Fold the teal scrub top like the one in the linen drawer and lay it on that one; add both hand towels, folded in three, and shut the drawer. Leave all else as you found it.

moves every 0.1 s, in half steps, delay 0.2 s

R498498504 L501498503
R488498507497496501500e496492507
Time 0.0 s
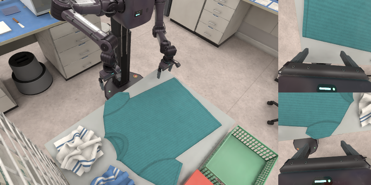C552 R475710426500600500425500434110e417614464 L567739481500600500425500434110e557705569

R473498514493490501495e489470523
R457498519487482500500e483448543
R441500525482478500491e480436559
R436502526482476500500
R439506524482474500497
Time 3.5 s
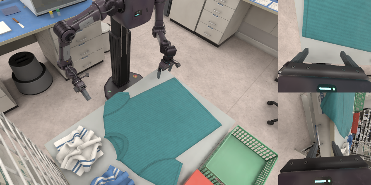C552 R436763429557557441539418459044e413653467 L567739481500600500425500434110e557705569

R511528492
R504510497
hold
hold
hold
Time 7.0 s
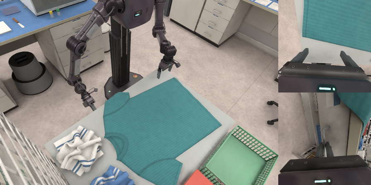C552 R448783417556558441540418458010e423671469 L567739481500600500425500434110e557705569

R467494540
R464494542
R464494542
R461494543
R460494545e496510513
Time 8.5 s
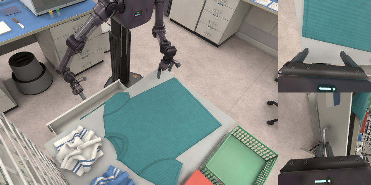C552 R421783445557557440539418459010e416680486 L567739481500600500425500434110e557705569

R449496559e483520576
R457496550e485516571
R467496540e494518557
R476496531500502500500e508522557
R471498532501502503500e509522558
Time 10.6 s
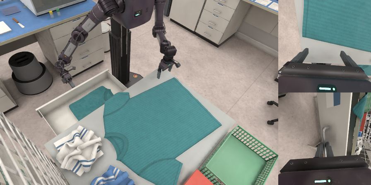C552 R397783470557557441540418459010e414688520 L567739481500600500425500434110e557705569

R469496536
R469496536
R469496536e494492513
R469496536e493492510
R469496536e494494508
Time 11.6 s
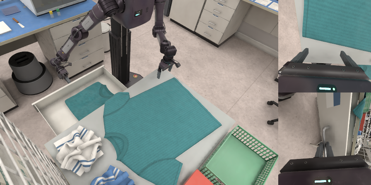C552 R387783480558556441539417460010e414688522 L567739481500600500425500434110e557705569

R465496541e496496503
R465496541505502504500e495496506
Re494494508
hold
hold
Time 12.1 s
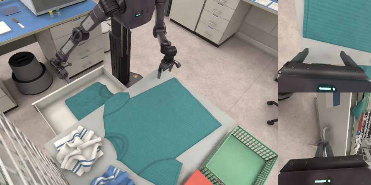C552 R387783480559554440538416461010e414688521 L567739481500600500425500434110e557705569

R472498531e480478523
R483498521e471466532
R492496512e474468525
R497496505505504504522
R497496505
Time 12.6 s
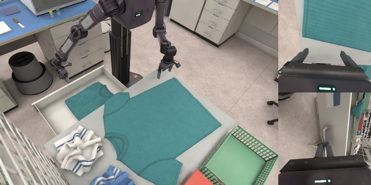C552 R387783480558555440539417460010e410684525 L566739481500600500425500434110e557705569

R497496505502502501500
hold
hold
hold
hold
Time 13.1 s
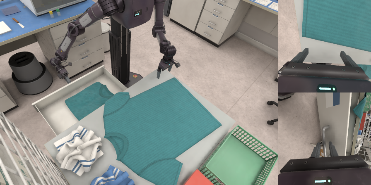C552 R387783480557557440539418459032e409682526 L566739481500600500425500434110e557705569

hold
hold
hold
R496492507
R491486513500500500503
R487480518
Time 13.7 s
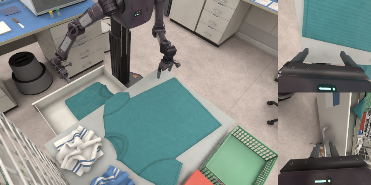C552 R387782481557557441539418458032e408681526 L566739481500600500425500434110e557705569

R483474521
R481472522
R481474522
R488478516
R492484512
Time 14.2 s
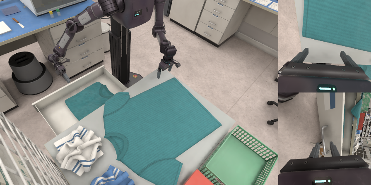C552 R382776486556557441539418458035e406677529 L566739481500600500425500434110e557705569

hold
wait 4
R502498501
hold
hold
R501476498504500506503
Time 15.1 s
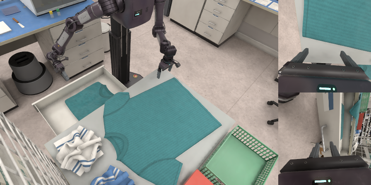C552 R381774487557557441539418458035e405676530 L566739481500600500425500434110e557705569

R504456497508502511507e452412503
R504456502508504511500e462432477
R507464499506502510500e476468448
R512462495504500506500e483478429
R511460492503502504500e489478419
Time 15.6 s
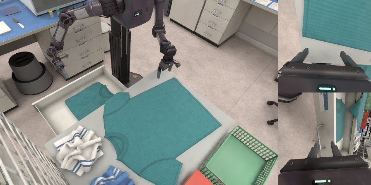C552 R382766486550565443545424453042e397661525 L566739482500600500425500434110e557705569

R507464495505502504500e491474418
R501468498505502504503e497472434
R499482502
R501494503499500502500
hold
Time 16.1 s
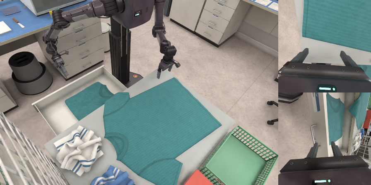C552 R383758484547569445547428449045e395654507 L567739481500600500425500434110e557705569

hold
R501500503
hold
R505498498
R517492484504500502500
R528482469505500504503
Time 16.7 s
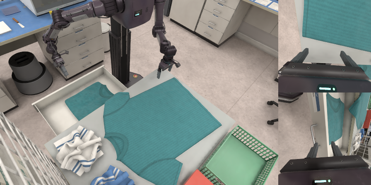C552 R383758484547569445548428450045e395654507 L566739481500600500425500434110e557705569

R543472454505502507500
R551464447507502508504
R553462446507502508500
R553464446507502508500
R554466449507502508500
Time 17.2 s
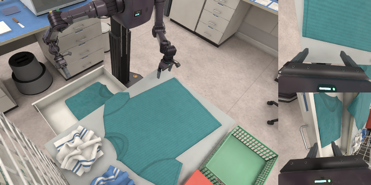C552 R393752473542575448551434445049e402642480 L566739481500600500425500434110e557705569

R556468449507502508500e554444431 Le498500499
R559470453506502510500e550430449
R565462449507502512500e552410457
R567464459508502511500
R572470466509502509500
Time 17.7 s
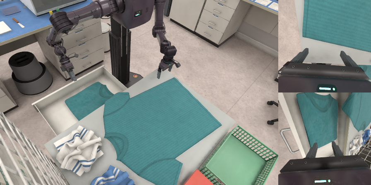C552 R408743458534581452555442440049e417625461 L566739481500600500425500434110e557705569

R575472470509502509500
R572474475509502509500
R557480483505502507500
R537486492502502505500
R517492497501500503500
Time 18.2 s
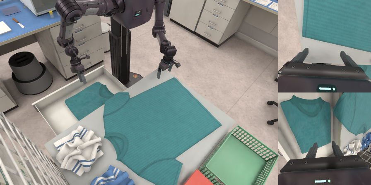C552 R428736450524588458559453434049e432607456 L567739481500600500425500434110e557705569

hold
hold
hold
hold
R503500499498500499500
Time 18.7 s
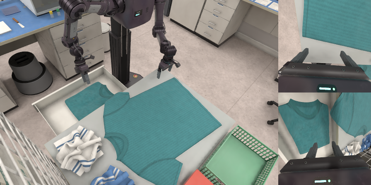C552 R431735449523588459559454434049e434605456 L566739481500600500425500434110e557705569

R507502490496498500500
R511506481491496500500
R516510472485496499500
R522510460480494499500
R527510449477494502500e465522512
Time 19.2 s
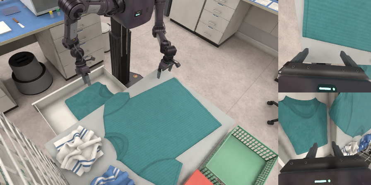C552 R434736444524585454561450439049e431607457 L567739481500600500425500434110e557705569

R533510438472494502500e455528518
R539508430469496505500e455536518
R543504421466498506500e455544520
R548498412463500507500
R550492407462502510500
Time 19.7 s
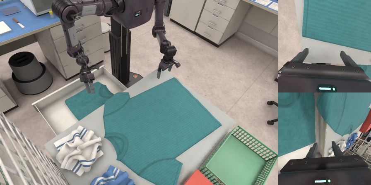C552 R443739425524571434565437457049e420616461 L566739481500600500425500434110e557705569

R550484402461508512500
R550474398463512513500
R547468399466518515500
R544462401471524515500
R540456408477528515500e504596511
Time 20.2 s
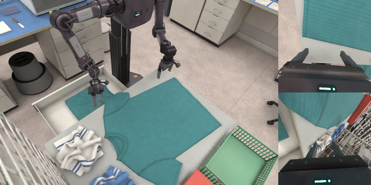C552 R457735397511545412570433474049e412636466 L566739481500600500425500434110e557705569

R537454416484530514500e517596506
R539456425491532513500
R532464440501534512500e545598500
R535464451509534509500e557592497
R537474465519532507500e568584493
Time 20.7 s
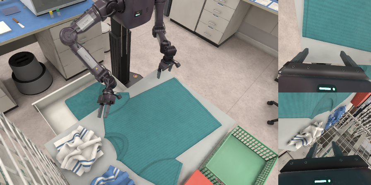C552 R468724374478534409569439461049e417662468 L567739481500600500425500434110e557705569

R543480476527528504500e579574489
R550486489533522501500e588564489
R558488500538518496500e592552489
R564486511541514489500e597542488
R571484519543510485500e597530488
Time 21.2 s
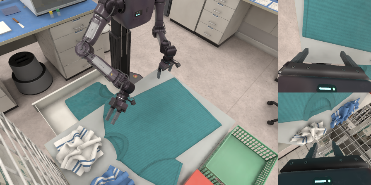C552 R481720368456556429557457430049e439681465 L567739481500600500425500434110e557705569

R576484526544504484500e597520488
R580482532542500483500
R582482538542494483500
R578480540539490484500
R574480541535488484500
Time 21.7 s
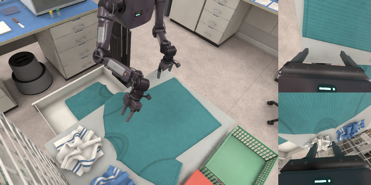C552 R502716375465585461551482416049e464686463 L567739481500600500425500434110e557705569

R568478538530488484500
R558480535524488487500
R548482530520488490500
R535484524515492492500
R524488519510494494500
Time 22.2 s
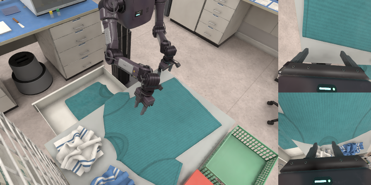C552 R520711384480597483559498419049e479684463 L567739481500600500425500434110e557705569

R510492512
R504496506
R499498502500500500500
hold
hold
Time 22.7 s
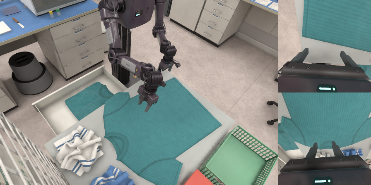C552 R523709387484598487561500421049e482684463 L566739481500600500425500434110e557705569

hold
R500498504
R499496506
hold
R498498504
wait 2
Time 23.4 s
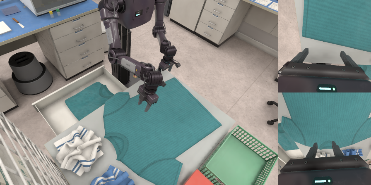C552 R523709387484598487561500421049e482684463 L566739481500600500425500434110e557705569

hold
L504498500498500499500
L513494491495504496500
L528490478491508491500
L544484464487512485500
L562474450486516480500
L580462437482522473500
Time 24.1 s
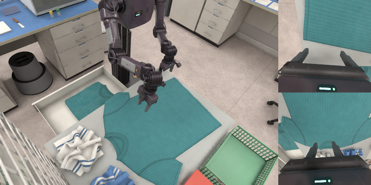C552 R523709387484598487561500421049e482684463 L571738478505600496422501437110e560704567

L600448428478528467500
L612432435483536463500
L611426456493544465500
L597434483503546470500
L581446506511546477500
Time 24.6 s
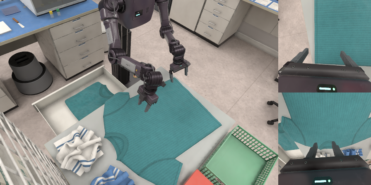C552 R523709387484598487561500421049e482684463 L597724460529593476410518459110e575698560

L574452523518546482500
L572458531521544484500e522486495
L574464536525544485500e527484495
L581470540529544490500
L584480543530540497500
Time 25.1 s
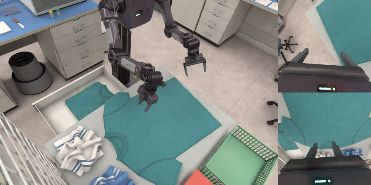C552 R523709387484598487561500421049e482684463 L619711463535590475407538505110e581694559

L579490543531538504500
L569500541531536510500
L557504539528536516500
L544506537523536518500e523468476
L532504531517534520500
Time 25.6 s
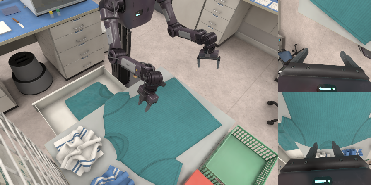C552 R523709387484598487561500421049e482684463 L640708474525596490417527549110e586688553

L523504527513532520500
L512504521509530518500
L506504516506524516500
L503502512503518512500
L500500509503512508500
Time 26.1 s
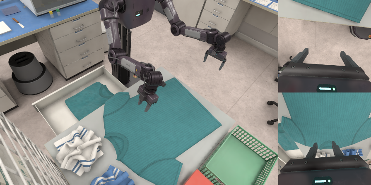C552 R523709387484598487561500421049e482684463 L647709481505600499433504574110e589682548

hold
hold
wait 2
L500498504
L499498506
hold
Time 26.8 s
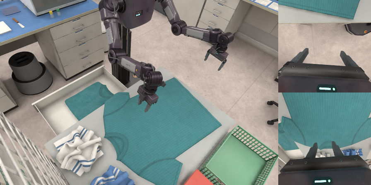C552 R523709387484598487561500421049e482684463 L647710482500600500439500579110e589681547

hold
hold
B502498499
B508491497
L499498502 B517481495
B526470492
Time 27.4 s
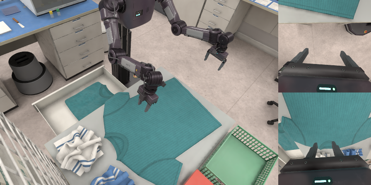C552 R522709386483598487561500421049e481684461 L647710482500600500439500579110e589681545

B533462489
B538457487
B539455487
B537457488
B534462489
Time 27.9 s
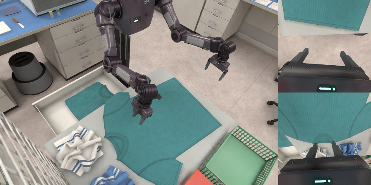C552 R512710359483598488558500419049e473684435 L640710450500600500442500581110e584681514

B528469490
B520477493
B511487496
hold
hold
